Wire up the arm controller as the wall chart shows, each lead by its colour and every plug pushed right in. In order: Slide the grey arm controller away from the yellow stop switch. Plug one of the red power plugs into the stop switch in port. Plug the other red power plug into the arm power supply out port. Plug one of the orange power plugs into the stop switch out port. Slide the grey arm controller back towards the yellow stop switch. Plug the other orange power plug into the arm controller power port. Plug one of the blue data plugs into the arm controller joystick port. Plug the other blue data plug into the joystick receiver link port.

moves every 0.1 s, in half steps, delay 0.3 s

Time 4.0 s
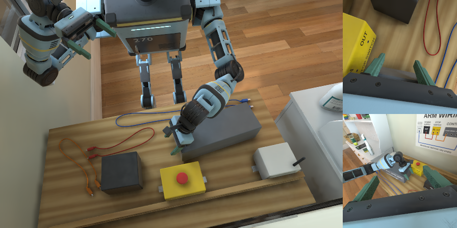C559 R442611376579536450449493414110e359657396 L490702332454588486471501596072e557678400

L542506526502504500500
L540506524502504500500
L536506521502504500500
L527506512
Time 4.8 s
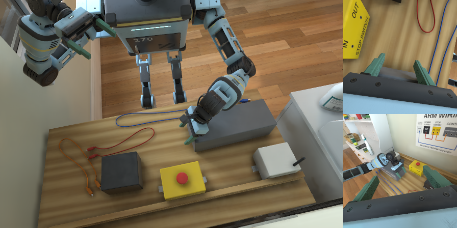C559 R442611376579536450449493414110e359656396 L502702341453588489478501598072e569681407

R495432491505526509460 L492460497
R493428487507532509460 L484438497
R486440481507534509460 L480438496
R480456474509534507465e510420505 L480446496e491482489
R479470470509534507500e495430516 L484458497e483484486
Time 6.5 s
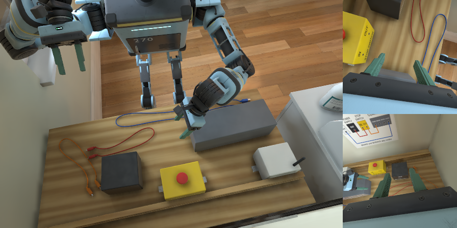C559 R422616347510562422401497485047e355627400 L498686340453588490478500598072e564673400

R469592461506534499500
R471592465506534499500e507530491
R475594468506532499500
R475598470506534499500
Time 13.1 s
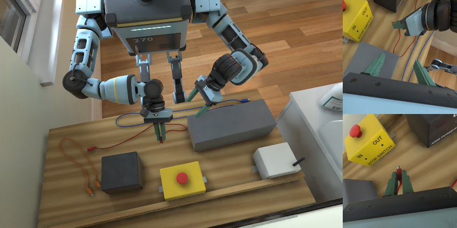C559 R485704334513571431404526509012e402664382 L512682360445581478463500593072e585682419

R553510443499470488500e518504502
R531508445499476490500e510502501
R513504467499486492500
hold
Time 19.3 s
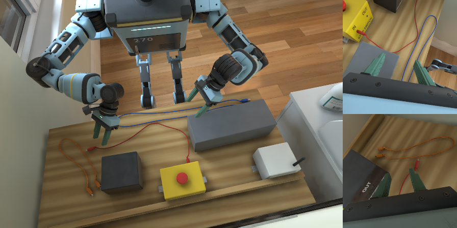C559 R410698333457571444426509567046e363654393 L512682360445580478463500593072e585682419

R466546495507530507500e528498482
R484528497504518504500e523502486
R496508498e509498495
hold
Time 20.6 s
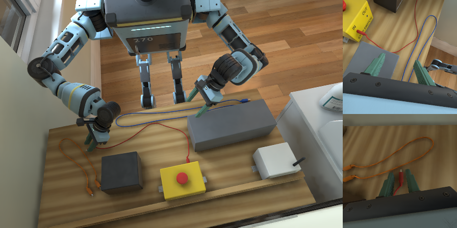C559 R398711333440571463448500585029e367654390 L512682360445580478463500593072e585682419

R502510500
R500510500
R500508500
R500508500
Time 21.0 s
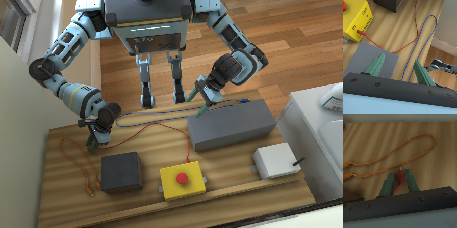C559 R399713333441572463447500585029e367655390 L512682360445580478463500593072e585682419

R500508500
R500508500
R502508500
R500510500
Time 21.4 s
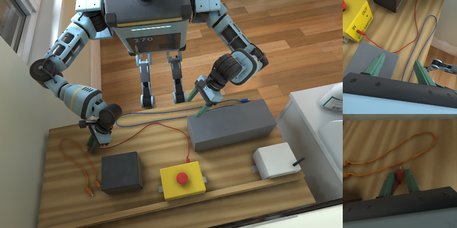C559 R399715333441572463447500585029e367656390 L512682360445580478463500593072e585682419

R500512500
R500500500
hold
hold
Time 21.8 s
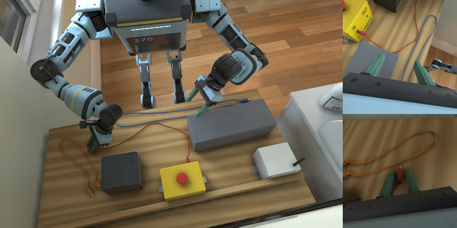C559 R399716332440571463447500585028e368656390 L512682360445580478463500593072e585682419

hold
hold
hold
R500502500500500500471
hold
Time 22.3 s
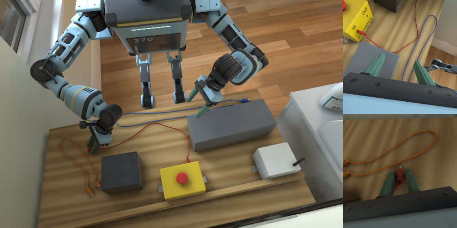C559 R399716332441572463447500585029e368656390 L512682360445580478463500593072e585682419

R500500502
hold
hold
hold
R506480499500484500500 L500478500500502500500
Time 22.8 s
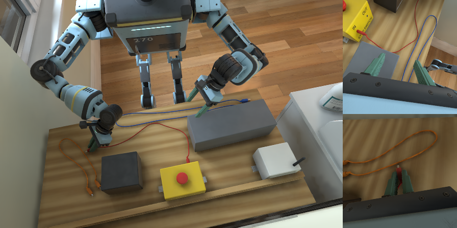C559 R399716333441572463447500585012e368656390 L512682360445580478463500593072e585682419

R512462497500468500500 L498454498500504500500
R520456498500462500500 L495438493500506500500
R530464501500464500500 L491438489500508500460
R540468506500464500500 L490438479500508502460
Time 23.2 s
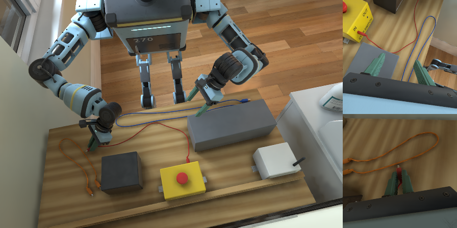C559 R400712332445571456437500578012e364654391 L512677360445580478464500593072e584679417

R549472508500464500500 L484442472500510502460
R559478511498464500500e500480498 L481448464500510500469
R567484514498464500500e507488495 L478456456500508500500
R577488519500462500500e517492489 L474466451500508500500
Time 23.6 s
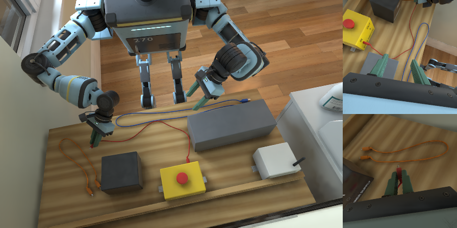C559 R409704334460571443418500557012e361650393 L509664355443580482470500596042e579670408

R584494522500464500500 L474476451498508500500
R582498521500468500500 L478486456498506500500
R571500518500474500500 L483492464
R541502512500486498500 L490496481
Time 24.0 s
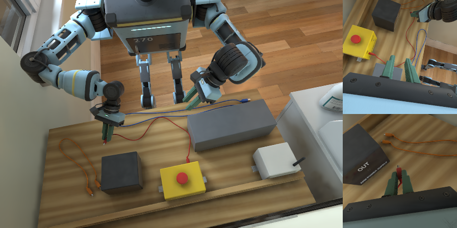C559 R423702337475571434406500535012e363647392 L504656346442580486476499597025e573664402

hold
R500500500500500500500
hold
B500500499
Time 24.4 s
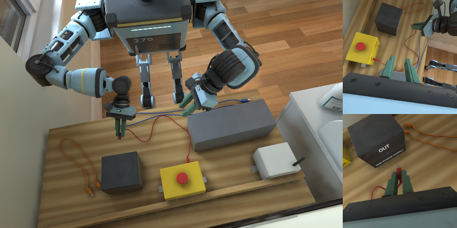C559 R435702341485571431402500521012e369648389 L501655340441580487478500598025e567659397

B503503492
L500500500500502500500 B507508478
B512514462
B517519449
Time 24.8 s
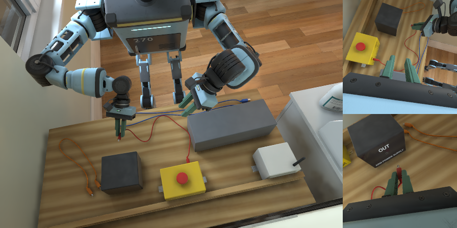C559 R435702341485571431402500521012e368648389 L501655340441580487478500598025e567659397

B520522440
B522524433
B523524431
B522524434
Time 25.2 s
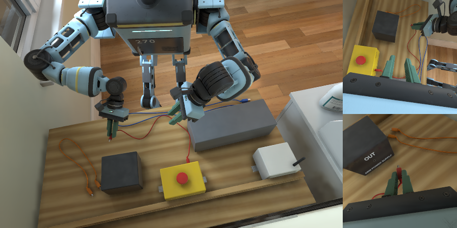C559 R421702341475571434407500536012e363648398 L487655330440580496494500600025e560659376

B520522440
B517518449
B513513461
B507508476
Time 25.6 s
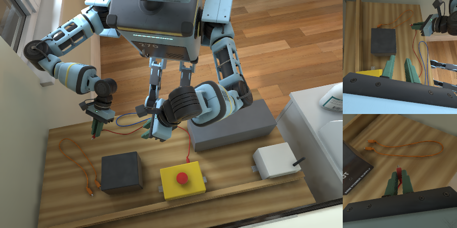C559 R406702343463571440415500552012e359648409 L468655321441580508513500599025e550659356

B502503491
hold
hold
hold
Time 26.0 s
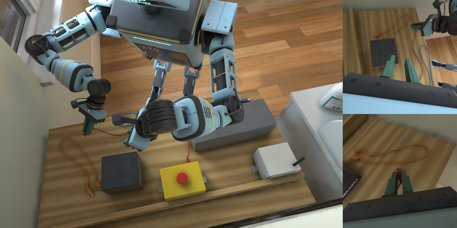C559 R397702346457571444420500561012e357648418 L457655317442580514523500597025e540659341

hold
hold
hold
R538502493500486500500 L479500484500502500500
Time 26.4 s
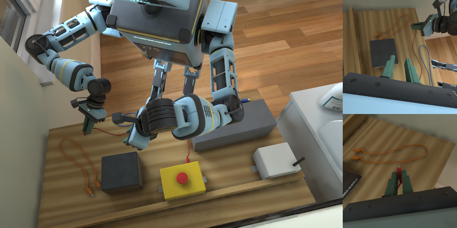C559 R397702346457571444420500560012e357648418 L457655318442580513523500597025e540659342

R577504485500474500500 L460504468500506500500
R591506480498468501500e531502463 L449518459500508500500
R588508479498464501500e527500469 L451532458501508502500
R582506479500462500500e525502474 L455546465501510502500
R573508478499464498500e520504480 L464560473499508503500
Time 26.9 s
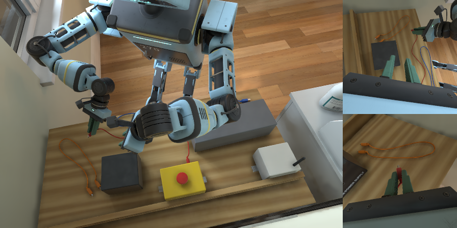C559 R408702344464571439413500550012e362649413 L451656313442580515526500597025e533656342

R566506476497464499500e514504486 L475568477498506501500
R559508476498464501500e509502490 L483574483500506500500
R548508474500464500500e506498493 L488574491501506502500
R539508473499464498500e503496497 L493572494498506501500
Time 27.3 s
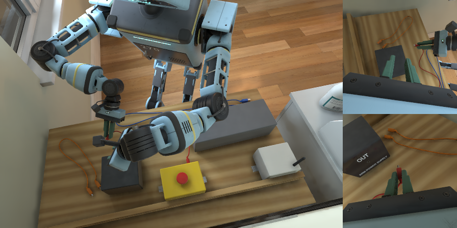C559 R425704339483570431403500524012e367650408 L442667306442579520532500595025e525657343

R531506474499464498500 L497562497
R523506475497466499500 L499544498500502500500
R511504483497480499500 L500524500
R503502497500494500500 L500508500
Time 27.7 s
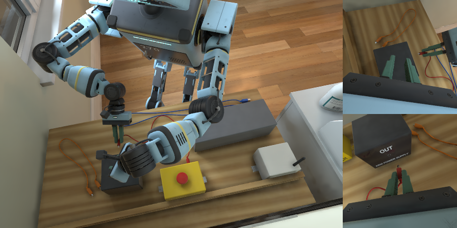C559 R435706334500570428400500500012e368649407 L440681304443579522536500593025e523662344

hold
hold
R497498486502502499500 L494518502500502500500
R494496472 L489536504500504500500
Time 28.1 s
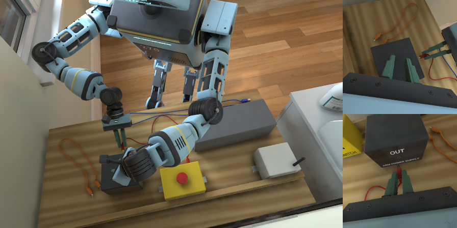C559 R438706331511569428401500484012e367649407 L440687304443579523537500593025e523665345

R497496480500502500500 L491536503
L498526501
R500500500 L501522502
L500520500
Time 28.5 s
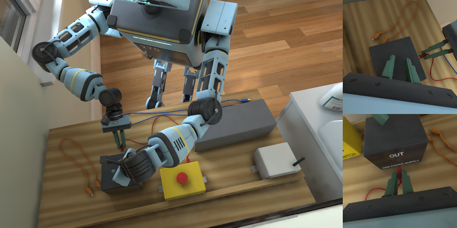C559 R437706327511570429401500485012e368649406 L439692304444579524539500592025e522667346

L500520500
hold
hold
hold
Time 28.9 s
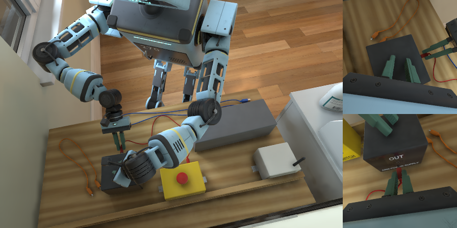C559 R437706327510569429401500486012e369649406 L439695304443578524539500592025e522668346

hold
R499500496
hold
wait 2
R499502496 L500522500
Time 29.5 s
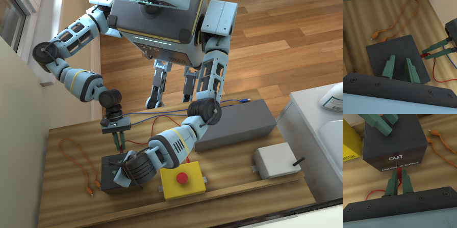C559 R437706327510569429401500486012e369649406 L439695304442578524539500592025e522668346

R499502492 L500526500
R500500489 L500532500
R500500487 L500536500
R499500485 L500538500
R501502485 L500540500
R502502487e510496492
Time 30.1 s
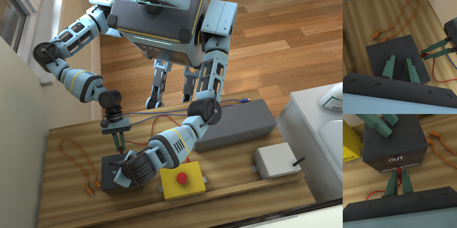C559 R437705326510569429401500486012e369649405 L439694304442578524539501592025e522668346

R502502482e508494493
R501502478e510500492
R501502474e510502492
R502502470
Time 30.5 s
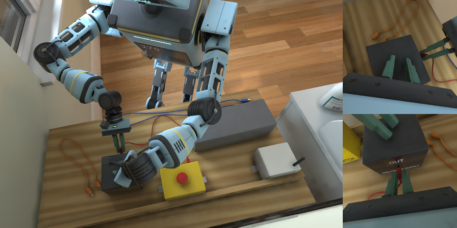C559 R437705325510570429401500486012e370648404 L439694305442578524539501592025e522668346

R500504494500500500500 L500506494502500499500
R498500494496500499500
hold
R500500494
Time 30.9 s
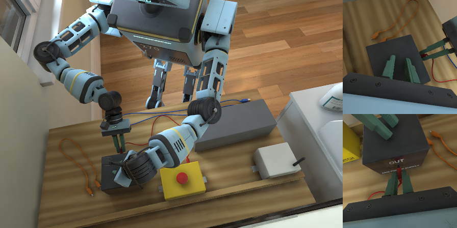C559 R437706324510571430401500486012e371648404 L439694305442578524539501592024e522668346

hold
hold
R501500496496500499500 L500510500
R501502497 L500514500
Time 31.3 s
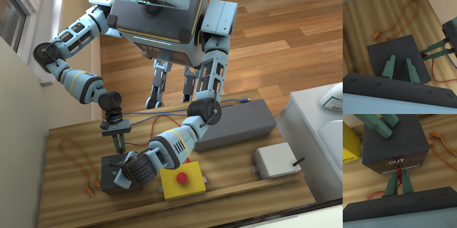C559 R437706324510570429401500486012e370648404 L439694304442577524539500592025e522667346

R501502497497500499500 L500518500
L499522498
L499526498499500498500
L500530500
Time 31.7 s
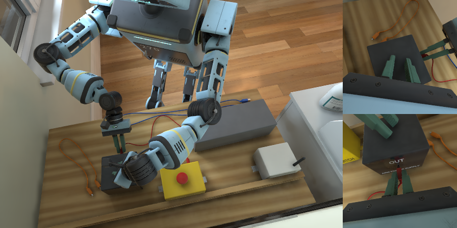C559 R438706324510569428401500486012e370649405 L439694304441577524539501592025e522667346

hold
hold
hold
hold
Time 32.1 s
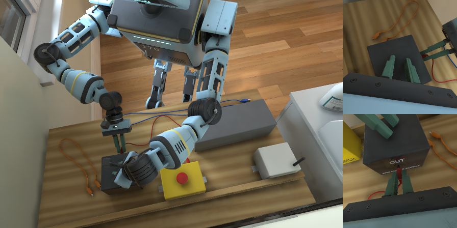C559 R438706324510568428401500486012e370649405 L439694304441577524539501592025e522667346

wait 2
R498502494 L499532498
R498502490 L499536498
R499502485 L500538500
R499502481
R500502477
R500502472
R501502468
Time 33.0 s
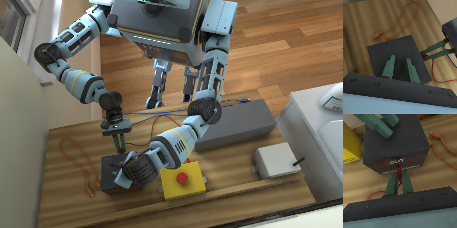C559 R438706324510569428401500486012e370649405 L439694304440576524539501592025e522668346

R498502494497500499500 L500506494502500499500
hold
R501504496
hold
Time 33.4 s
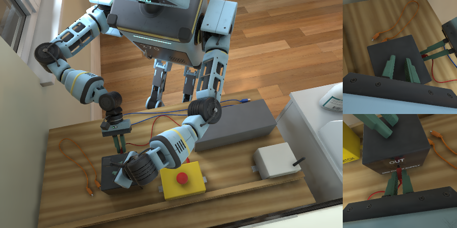C559 R438706324510570429401500486012e370649405 L439694304440577524539501592024e522667346

hold
hold
R499500498498500501500 L499508498
R499500503 L499510498
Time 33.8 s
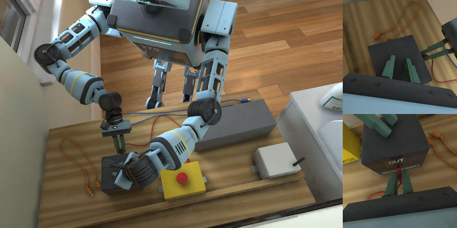C559 R437706324510569429401501486012e370650405 L439694303440576525539501592025e522667346

R500502506507498502500 L500514500
R502504510514498503500 L500516500
hold
R501504502504500501500
hold
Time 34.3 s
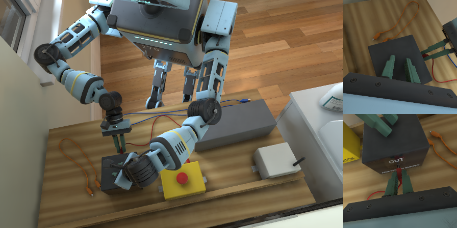C559 R438706325510570429401500486012e370649405 L439694303440576525539501592025e522667346

hold
R499500498
hold
hold
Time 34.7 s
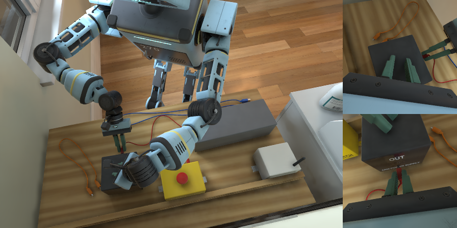C559 R438707326510573433401500485012e371648404 L439694303440576525539501592025e522667346

R499500498
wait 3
R501502496 L500518500
R501502491 L500522500
R500502489 L500524500
R500500489 L499528498
R502502487 L499530498
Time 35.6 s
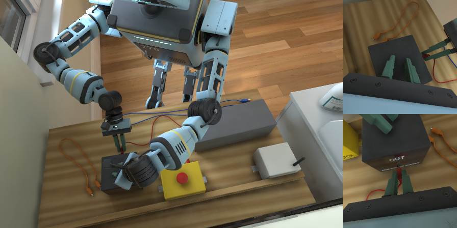C559 R438706325509573433401500486012e371648404 L439694303440576525539501592025e522667346

R502502487
R502502482
R503502478
R500502472
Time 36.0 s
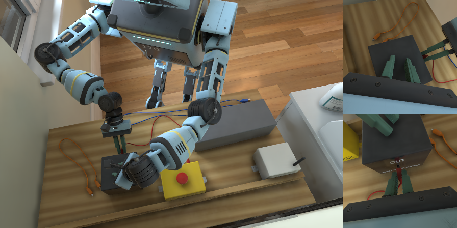C559 R438706324509574433401499486012e372648403 L439694303439576525539501592025e522667346

R500504494500500500500 L500504494500500500500
R499502496497500499500
hold
hold
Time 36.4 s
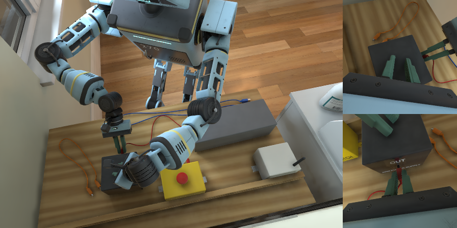C559 R438706324509575434401500486012e372648403 L439694303439576524539501592025e522667346

hold
hold
R499498498496500499500 L500508500
R499498503 L500512500
